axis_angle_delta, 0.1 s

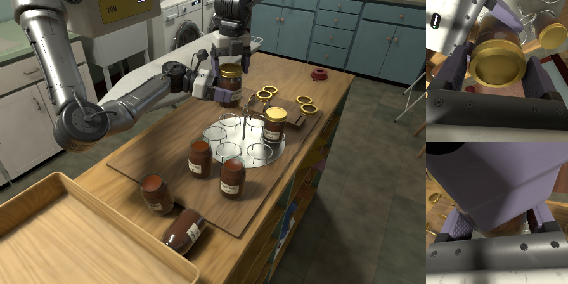R 439 30 231, 90 41 -16, 42 -91 0, 71. L 439 30 298, 0 0 -100, 65 76 0, 77. Base. Camera 837 -653 658, -43 65 -62, 83 56 0

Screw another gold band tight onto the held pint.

right position: 0.0 0.0 0.1; rotation: 0.38 -0.92 -0.07 0.1; gripper: 5.9
left position: 0.1 -0.1 0.1; rotation: 0.00 0.00 1.00 27.0
